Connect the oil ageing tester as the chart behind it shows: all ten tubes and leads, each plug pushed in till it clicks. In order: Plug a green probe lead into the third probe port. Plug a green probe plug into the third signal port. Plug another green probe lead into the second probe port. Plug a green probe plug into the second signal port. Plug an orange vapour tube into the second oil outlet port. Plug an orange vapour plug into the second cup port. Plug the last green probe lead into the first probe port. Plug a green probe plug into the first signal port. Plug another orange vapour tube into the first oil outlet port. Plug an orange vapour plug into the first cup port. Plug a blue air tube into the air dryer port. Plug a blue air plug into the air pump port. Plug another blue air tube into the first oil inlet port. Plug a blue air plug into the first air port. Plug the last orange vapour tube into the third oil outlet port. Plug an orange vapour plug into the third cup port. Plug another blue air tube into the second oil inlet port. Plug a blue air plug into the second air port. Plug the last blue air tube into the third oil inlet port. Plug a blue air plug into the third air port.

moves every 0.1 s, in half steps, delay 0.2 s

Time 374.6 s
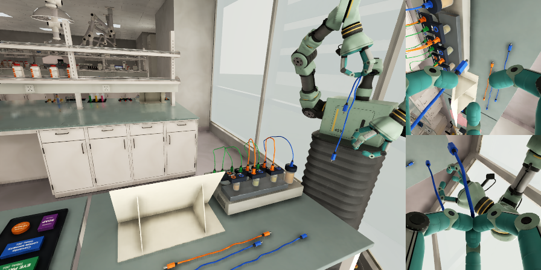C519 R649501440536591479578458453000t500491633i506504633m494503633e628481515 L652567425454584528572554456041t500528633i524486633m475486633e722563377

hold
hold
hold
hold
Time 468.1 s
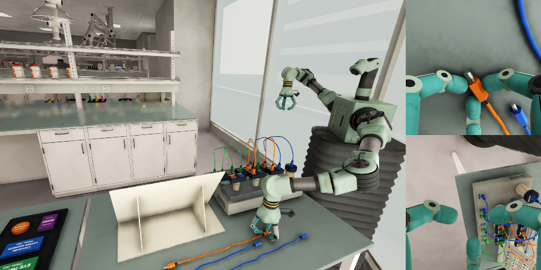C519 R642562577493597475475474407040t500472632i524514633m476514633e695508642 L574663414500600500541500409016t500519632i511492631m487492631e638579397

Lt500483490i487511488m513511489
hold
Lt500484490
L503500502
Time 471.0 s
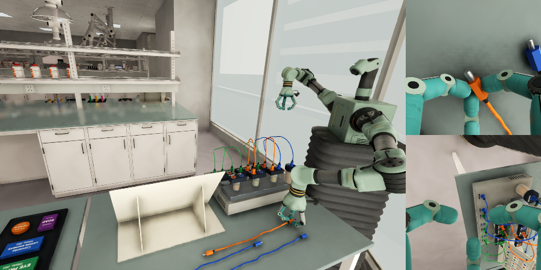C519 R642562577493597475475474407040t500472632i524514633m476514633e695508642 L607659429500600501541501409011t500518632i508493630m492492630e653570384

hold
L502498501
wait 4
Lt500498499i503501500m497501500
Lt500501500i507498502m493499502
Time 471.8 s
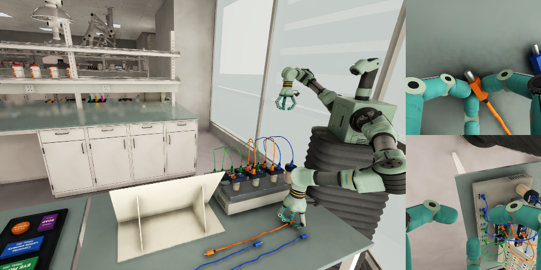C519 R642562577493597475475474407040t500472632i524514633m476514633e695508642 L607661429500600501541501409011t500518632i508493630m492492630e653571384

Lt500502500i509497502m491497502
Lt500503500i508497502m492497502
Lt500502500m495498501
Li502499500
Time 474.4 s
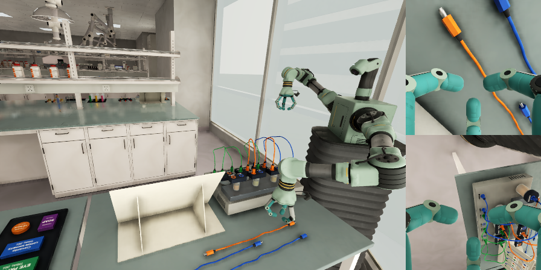C519 R642562577493597475475474407040t500472632i524514633m476514633e695508642 L583646419500600500535500406027t500521632i518489633m481489633e645569389

L464486485
L485490493499502502500
hold
L502496501
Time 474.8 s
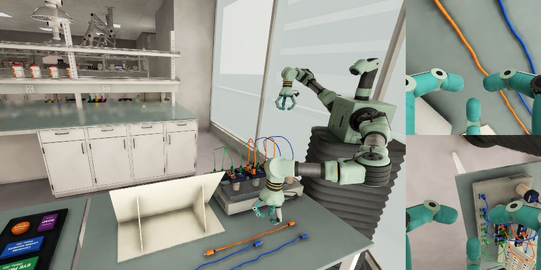C519 R642562577493597475475474407040t500472632i524514633m476514633e695508642 L575643416500600500533500406027t500521632i518489633m481489633e640570392

hold
hold
L502508501
L503522502
L504546501500498500500
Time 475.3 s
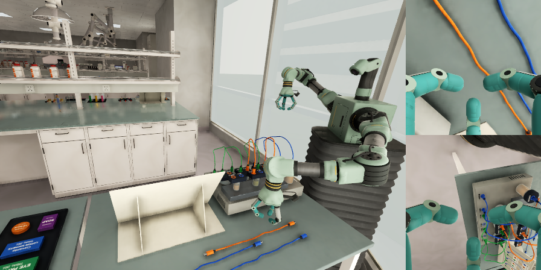C519 R642562577493597475475474407040t500472632i524514633m476514633e695508642 L574644416500600500533500405027t500521632i518489633m481489633e640570393

L504566501
L504576501
L504574501
L503560502
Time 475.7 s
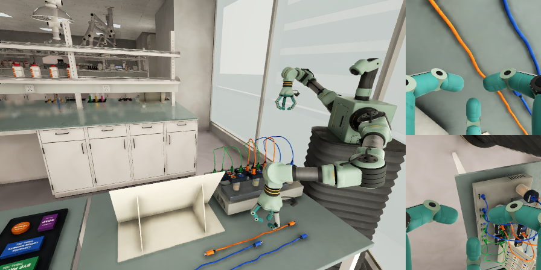C519 R642562577493597475475474407040t500472632i524514633m476514633e695508642 L575653416500600500533500406027t500521632i518489633m481489633e639574394

L503544500
L502528501
L503514500
hold
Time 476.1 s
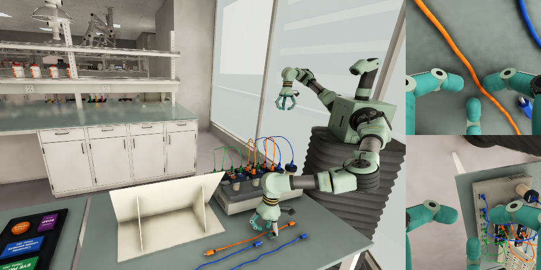C519 R642562577493597475475474407040t500472632i524514633m476514633e695508642 L575662416500600500533500406027t500521632i518489633m481489633e638579397

hold
hold
Lt500495500i497502500m504502500
L503502502i496502500
Lt500495500i496502500m504502500
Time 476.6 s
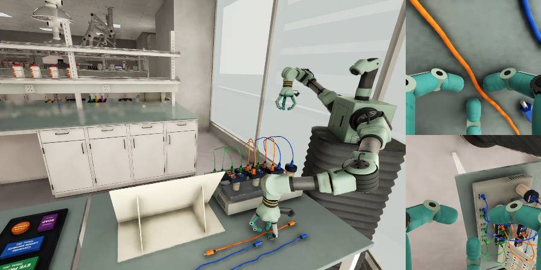C519 R642562577493597475475474407040t500472632i524514633m476514633e695508642 L574662416500600500533500406025t500520632i518490632m482490632e638579397

Lt500497500i496502500m504502500
Lt500497501i497502501m504502501
Lt500497501i497502501
Lt500497501i497502501m504502501
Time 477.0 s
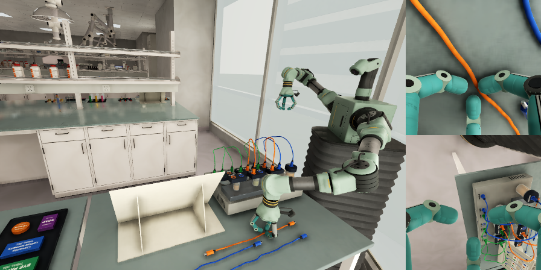C519 R642562577493597475475474407040t500472632i524514633m476514633e695508642 L574663416500600500534500406012t500514632i512493632m488493632e638579397

Lt500496500i496502500m504502500
Lt500496500i496502500m504502500
Lt500496500i496502500m504502500
Lt500496500i496502500m504502500
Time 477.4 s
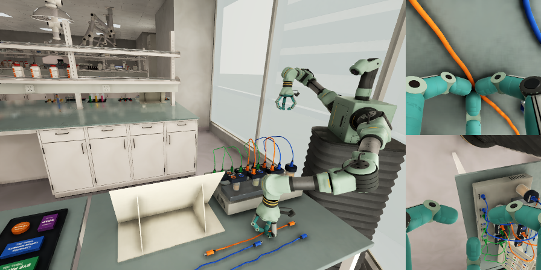C519 R642562577493597475475474407040t500472632i524514633m476514633e695508642 L574662416500600500534500406004t500510632i509495632m491495633e638579397

Lt500495500i496503500m500501500
Lt500499499i498501499m502501499
Lt500492494i490506492m511506492
Lt500486489i482511484m518511484
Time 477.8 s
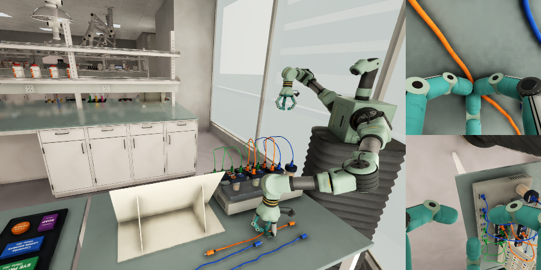C519 R642562577493597475475474407040t500472632i524514633m476514633e695508642 L574662416500600500534500406004t500509634i508495634m491494634e638579397

Lt500482485i477513477m523514477
Li478513478m523513478
Lt500483486
Lm522512479
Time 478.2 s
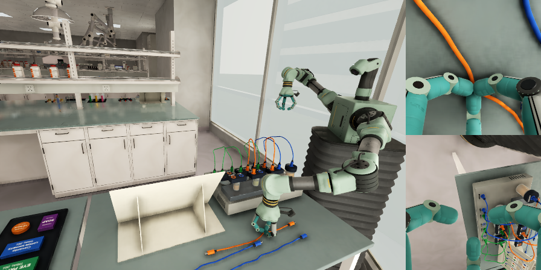C519 R642562577493597475475474407040t500472632i524514633m476514633e695508642 L574662416500600500534500406001t500508633i508496633m492496632e638579397

hold
hold
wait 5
L504494501
L504484501
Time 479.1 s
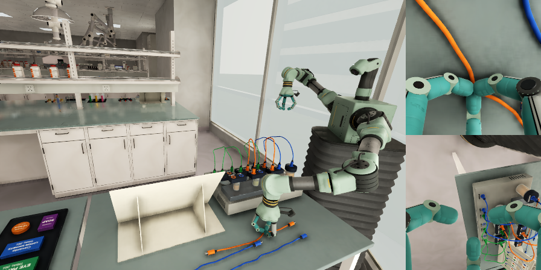C519 R642562577493597475475474407040t500472632i524514633m476514633e695508642 L574662416500600500534500406001t500508633i507496632m492496632e638579397

L504464501
L503440500
L503414500e503452482
L503394500e502446481
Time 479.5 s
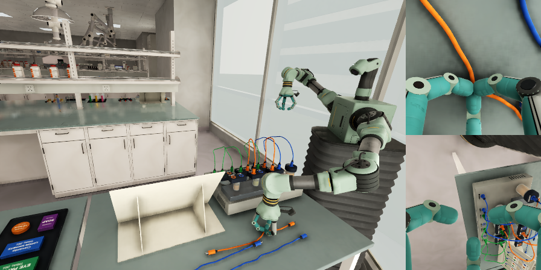C519 R642562577493597475475474407040t500472632i524514633m476514633e695508642 L575657416500600500533500406001t500508633i507496633m492496633e639577396

L502378501500508500500
L502370501500518500500
L502366501500530500500
L503364502500538500500
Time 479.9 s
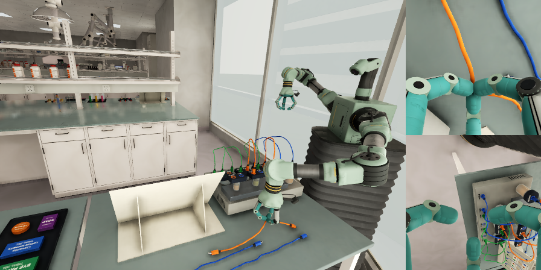C519 R642562577493597475475474407040t500472632i524514633m476514633e695508642 L574641416500600500530500405001t500508633i507496633m492496633e640568392

L504366501501544498500
L503366502501546498500
L503368500500546500500
L503370502500546500500
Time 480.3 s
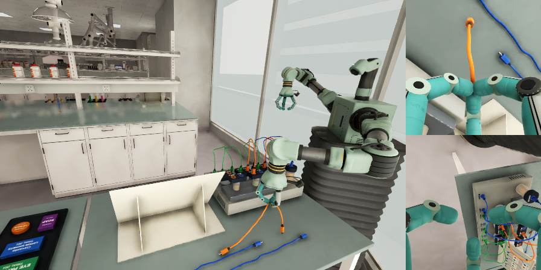C519 R642562577493597475475474407040t500472632i524514633m476514633e695508642 L575620416500600500508500400001t500508633i507496633m492496633e641559390

L503382502498538499500
L503398502498528499500
L503424502498516499500
L502448501500508500500
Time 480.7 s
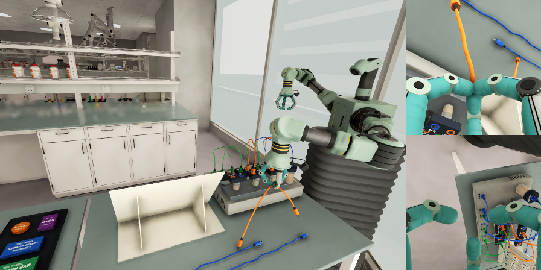C519 R642562577493597475475474407040t500472632i524514633m476514633e695508642 L575601416500600500486500401001t500508633i507496633m492496633e640552390

hold
hold
hold
hold
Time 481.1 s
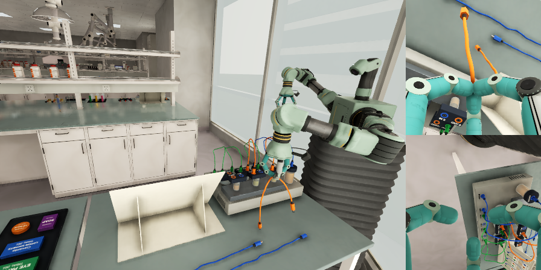C519 R642562577493597475475474407040t500472632i524514633m476514633e695508642 L574595416500600500482500402001t500508633i507496633m492496633e639549391

hold
hold
hold
hold
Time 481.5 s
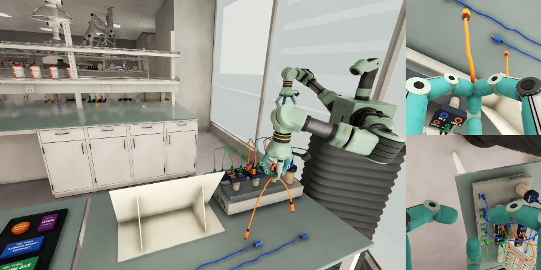C519 R642562577493597475475474407040t500472632i524514633m476514633e695508642 L574595416500600500482500402001t500508633i507496633m492496633e639549391

hold
hold
hold
hold
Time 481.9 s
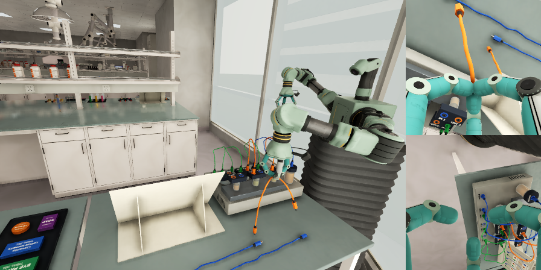C519 R642562577493597475475474407040t500472632i524514633m476514633e695508642 L574595416500600500482500402001t500508633i507496633m492496633e639549391

hold
hold
hold
hold
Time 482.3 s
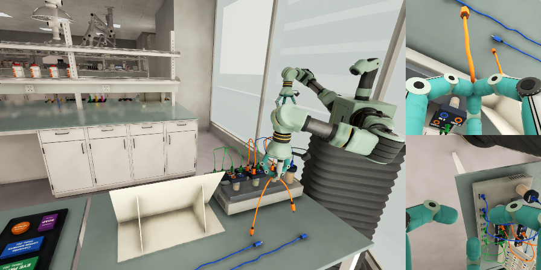C519 R642562577493597475475474407040t500472632i524514633m476514633e695508642 L574595416500600500482500402001t500508633i507496633m492496633e639549391

hold
hold
R500492503496498502500 L504482501
R495484504490498503500 L504468501
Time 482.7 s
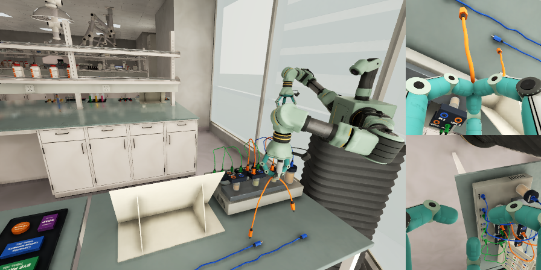C519 R642562577493597475475474407040t500472632i524514633m476514633e695508642 L574595416500600500483500402001t500508633i507496633m492496633e639549391

R488470506479494504500 L503456502
R481456508470492507500 L503448502503500500500
R475448509463490509500 L505432506
R474446508461490508500 L507408510506500499500
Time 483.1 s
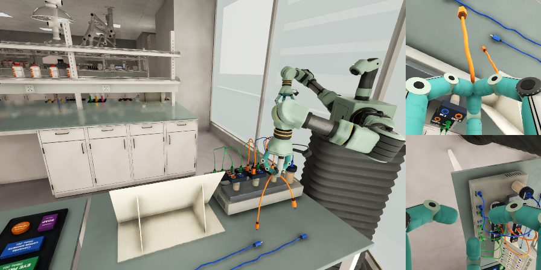C519 R640558577492594466478466409040t500472632i524514633m476514633e697511644 L575590416500600501483501402001t500508633i507496633m492496633e639547391

R478454506467492507500 L511382521506500499500
R486466505475494506500 L517364531507500498500e488414526
R495480504 L523358543507500498500e492400530
L529356555508500499500e501390531
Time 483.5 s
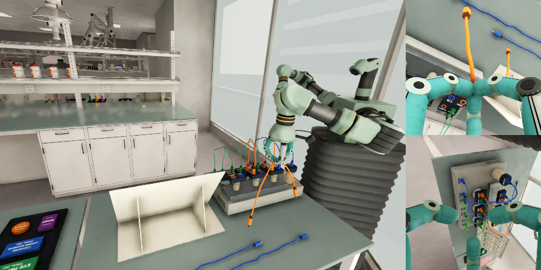C519 R636551577491585449484448416040t500472632i524514633m476514633e698515647 L576574418501600504483504402001t500508633i507496633m492496633e638539393

L537362566508500499500e504396534
L543370579508500499500e505402536
L549382591510500497500e504416538
L553394601510500497500e501428538
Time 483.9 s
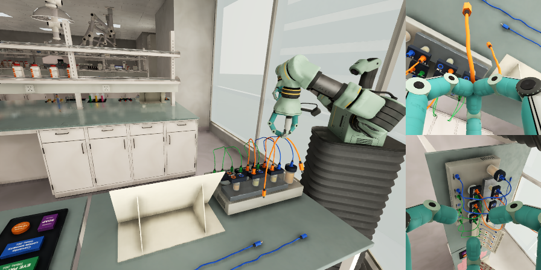C519 R635550577490584447485446417040t500472632i524514633m476514633e699516647 L580552428501600508483509402001t500508633i507496633m492496633e639522398

L555402608510500497500e498436542
L557406612510500497500e499438544
L557408612511500499500e498438549
L559410614511500499500e495442552
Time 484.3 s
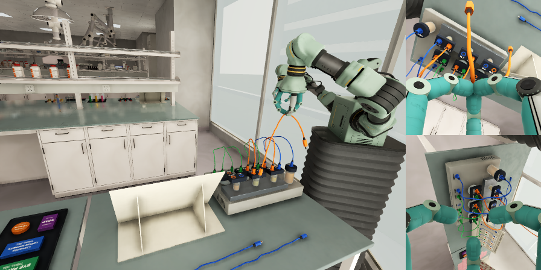C519 R635550578490584447485446417040t500472632i524514633m476514633e698516647 L588536445502599513483514402001t500508633i507495633m492496633e639511404

L559410614511502499500e497438556
L559408614510502497500
L557408612510500497500
L557410612510500497500
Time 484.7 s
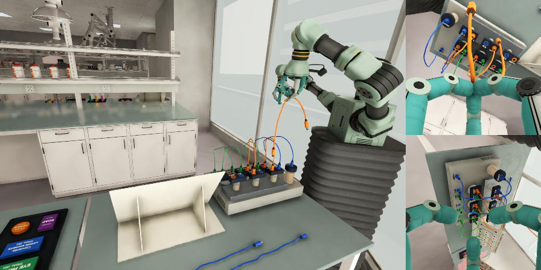C519 R635550578490584447485446417040t500472632i524514633m476514633e698516647 L598520465503598520482520404001t500508633i507495633m492496633e639501412

L557418612512500497500
L559426611512500497500
L559442611511500499500
L559456611511500499500
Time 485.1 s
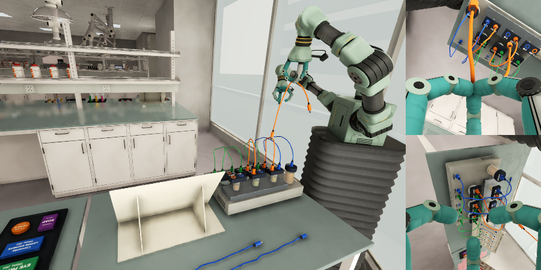C519 R635550578490584447485446417040t500472632i524514633m476514633e698516647 L607507484505597525483526405001t500508633i507495633m492496633e638493423

L559470611511500499500
L559478611511500499500
L557486610510500497500
L557492610510500497500
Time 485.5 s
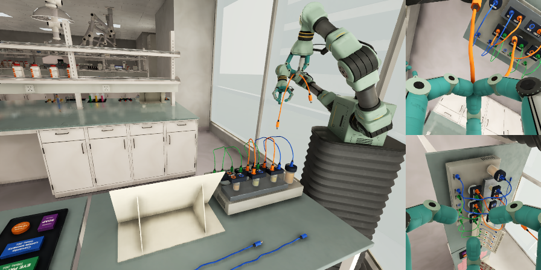C519 R635550578490584447485446417040t500472632i524514633m476514633e698516647 L615502500505595530483530406001t500508633i507495633m492496633e635491433

L557496610511500496500
L559498611512500497500
L559498611511500499500
L559498611511500499500
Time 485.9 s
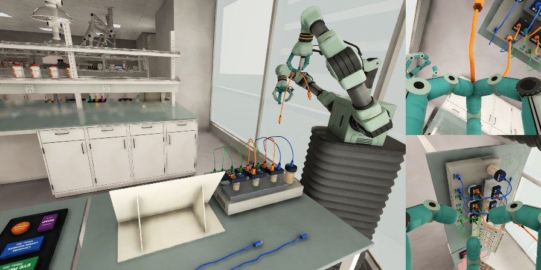C519 R635550578490584447485446417040t500472632i524514633m476514633e698516647 L624501518506594535484535408001t500508633i507495633m492496633e630491445

L557498610
L557498610507500498500
L558498608506502499500
L557498607506502499500
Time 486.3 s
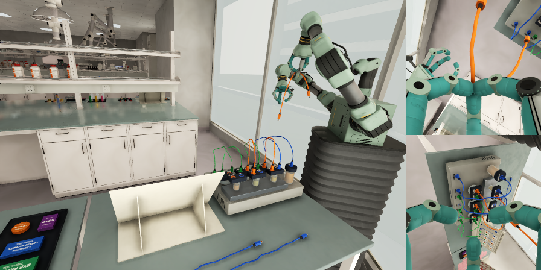C519 R635550578490584447485446417040t500472632i524514633m476514633e699516647 L634501539507592539484540410001t500508633i507495633m492496633e629490459

L553498599
L549498591
L543498579503500500500
L537498566
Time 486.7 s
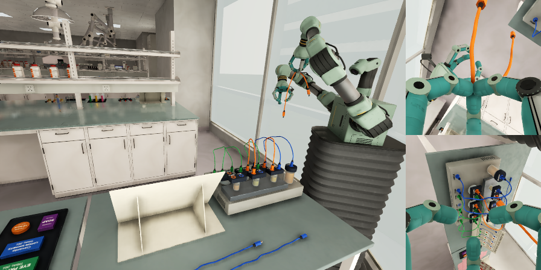C519 R635550578490584447485446417040t500472632i524514633m476514633e698516647 L642501555508591540483541410001t500508633i507495633m492496633e631489473

L530498553
L524498541
L518498529
L514498518
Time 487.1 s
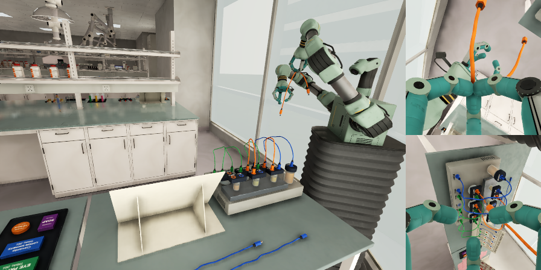C519 R635550578490584447485446417040t500472632i524514633m476514633e698516647 L646501564508591541484541410001t500508633i507495633m492496633e634487483

hold
hold
L502496497
hold
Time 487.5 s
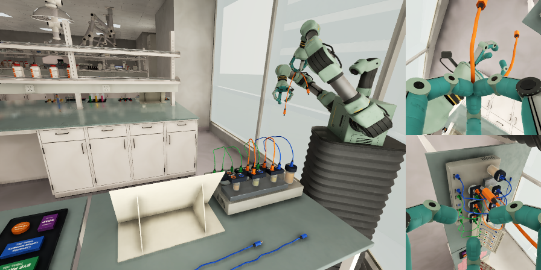C519 R635550578490584446485446417040t500472632i524514633m476514633e698516647 L647501567508591541484542411001t500508633i507495633m492496633e635487485

hold
L502498497
hold
hold
